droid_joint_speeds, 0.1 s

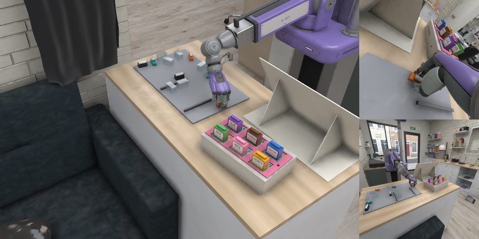R joints 5 79 66 38 -75 -88, 599 69 906, 0 0 -100, 26 97 0, 19, tips 15 29 122, 24 64 123, 6 62 123, -9 31 78, -19 32 70. Torso joints 709. Base. Camera 1454 959 1869, -44 -61 -65, -82 58 1

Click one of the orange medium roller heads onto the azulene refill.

[0.00, 0.00, 0.000, 0.00, 0.00, 0.00, 1.00, 0.002, 0.044, -0.016, -0.002, -0.022, -0.008, 0.000, -0.025, -0.010, 0.000, -0.005, -0.015, 0.006, -0.005, -0.020, 0.000, 0.000, 0.000, 0.00]
